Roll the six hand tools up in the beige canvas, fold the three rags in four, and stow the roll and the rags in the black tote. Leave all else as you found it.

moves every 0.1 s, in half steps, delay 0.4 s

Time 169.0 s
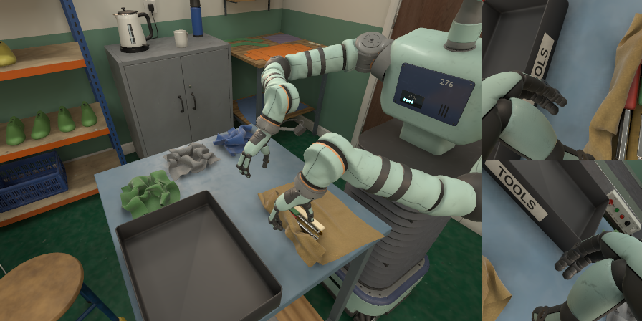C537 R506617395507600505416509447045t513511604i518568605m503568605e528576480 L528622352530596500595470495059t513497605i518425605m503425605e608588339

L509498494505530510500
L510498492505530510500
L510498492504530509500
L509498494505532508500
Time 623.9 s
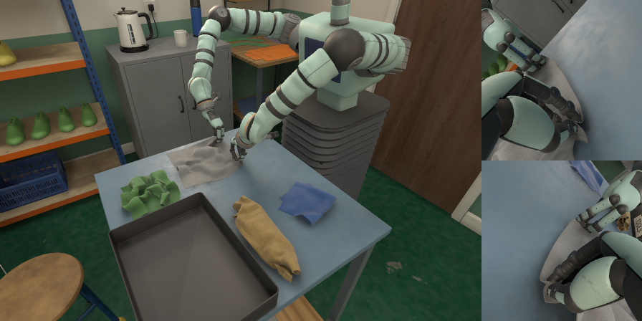C537 R474636465501600499553499415000t512537602i517545605m503545605e476545536 L494636433500600501557501418000t515462602i523456604m503458603e556540409

R500486500 L498484499498502499500i493513494
hold
R502496501
Lt501482491
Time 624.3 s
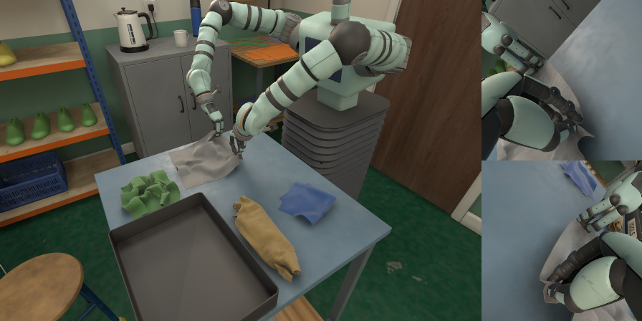C537 R473629465500600500553500415000t512537602i517545605m502545605e478539536 L493629433500600501553501415000t515461602i523456604m504457603e558537409

hold
R502492501 L502492501
R500482500 L498484499499500502500t501481490m499506497
R497470498499500502500 L497472498e510498492
R493462496 L493460496i493513493e510492495
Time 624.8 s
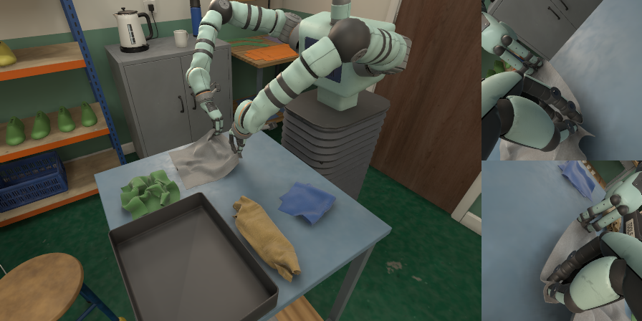C537 R473628465500600500553500415000t512537602i517545605m502545605e478538536 L493628433501600500553500415000t515462602i524457604m505458604e557536409

R490450494499500502500 L493450493501500503500m501506497e509486496
R488440493498500503500 L488440493i495516492e510484499
R488438493 L488438493499500502500i500519491e508482503
R487438494499500502500 L488436493496500502500
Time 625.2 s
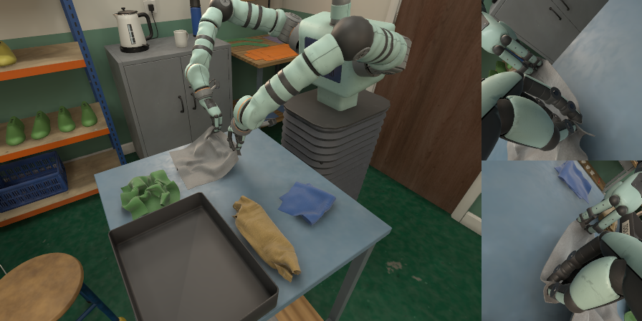C537 R472623464500600500553500415000t512537602i517545605m502545605e479535537 L492623432500600500553500415000t513460601i521456605m502458603e559534409

R485434493499500502500 L486434491498500503500
R486436491498500503500 L486436491e509488501
R486436491e506488499 L485436490498500503500
R483436489498500503500e504492500 L484438488
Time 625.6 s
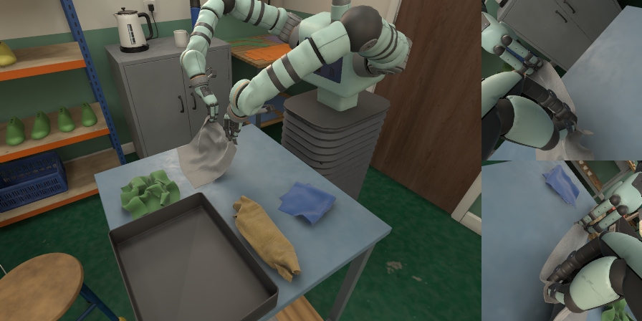C537 R469611462498600499553500415000t512537602i517545605m502545605e480530538 L489612430498600499553500415000t514460602i519454605m503457604e562530409

R483438489498500503500e508490495 L485438490498500503500
R485438490498502503500e508488491 L484438492498500503500
R486444491498500503500 L485442493498500503500
R488452493498500503500 L488452493498500503500e494504501
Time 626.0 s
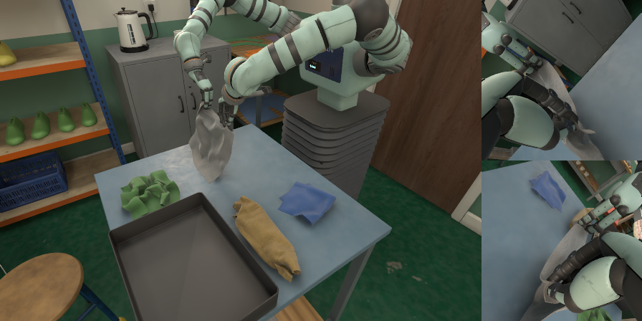C537 R465598460496600497553500415000t512537602i517545605m502545605e483524539 L485598428496600498553500415000t514460602i519454605m503457604e564524410

R492462495 L492462495e495510497
R496472495 L496474495499500502500
R498484499499500502500 L498484499
hold
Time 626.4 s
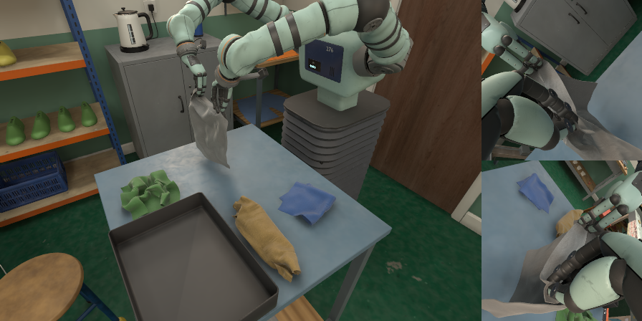C537 R461585458494600496553500415000t512537602i517545605m502545605e485521538 L481585426494600496553500415000t514460602i519454605m503457604e564520412

hold
R502496501
hold
hold
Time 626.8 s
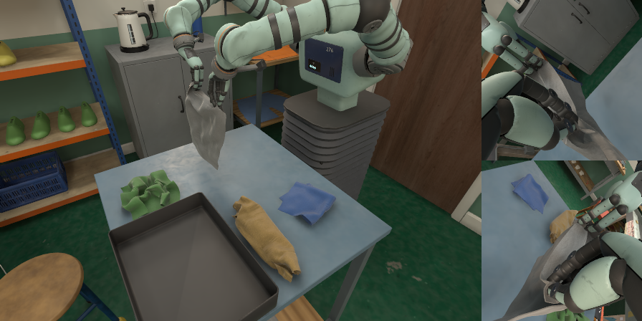C537 R460581457493600495553500415000t512537602i517545605m502545605e486519538 L480581424493600496553500415000t514460602i519454605m503457604e564520412

R503498502
L502496501
hold
hold
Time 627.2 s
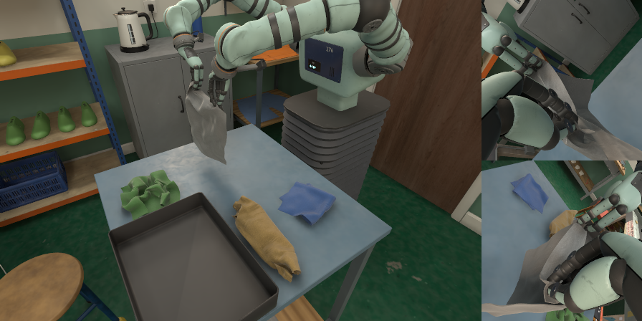C537 R460580456493600495553500415000t512537602i517545605m502545605e486519537 L480581425493600496553500415000t514460602i519454605m503457604e564520412

hold
hold
hold
hold
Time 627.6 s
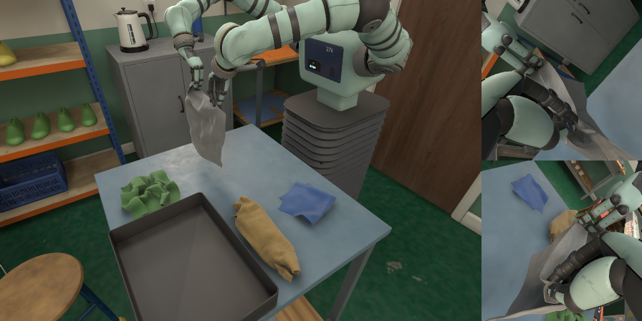C537 R460581457493600495553500415000t512537602i517545605m502545605e486519537 L480581424493600496553500415000t514460602i519454605m503457604e564520412

hold
hold
hold
hold
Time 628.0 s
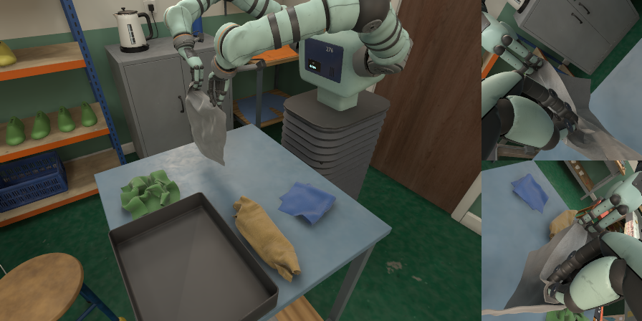C537 R460581457493600495553500415000t512537602i517545605m502545605e486519537 L480581424493600496553500415000t514460602i519454605m503457604e564520412

hold
hold
hold
hold
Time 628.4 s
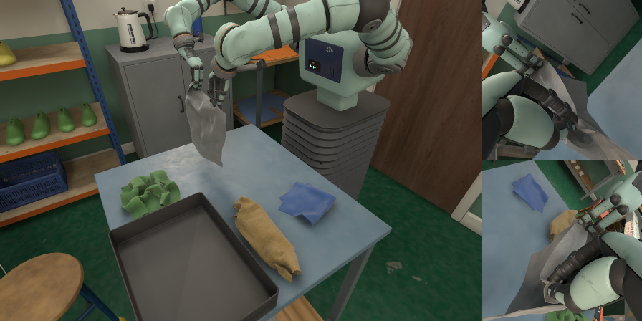C537 R460581457493600495553500415000t512537602i517545605m502545605e486519537 L480581424493600496553500415000t514460602i519454605m503457604e564520412

hold
hold
hold
hold
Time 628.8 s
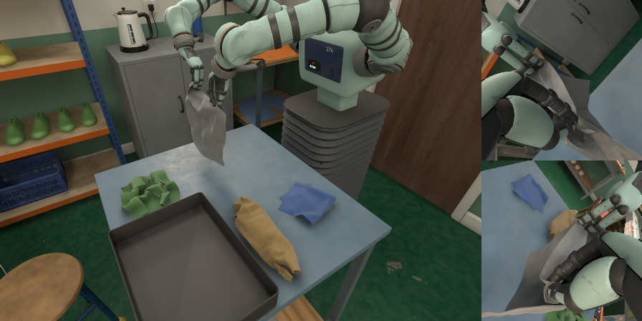C537 R460581457493600495553500415000t512537602i517545605m502545605e486519537 L480581424493600496553500415000t514460602i519454605m503457604e564520412

hold
hold
hold
hold
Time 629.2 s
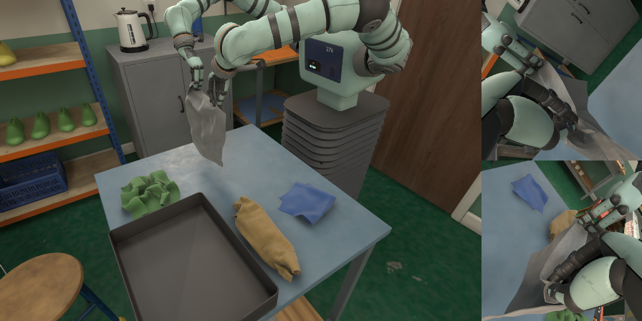C537 R460581457493600495553500415000t512537602i517545605m502545605e486519537 L480581424493600496553500415000t514460602i519454605m503457604e564520412

R502506501 L503506502
R501516503 L504518500
R504528505 L504528500
R507536507 L508536503i497519491
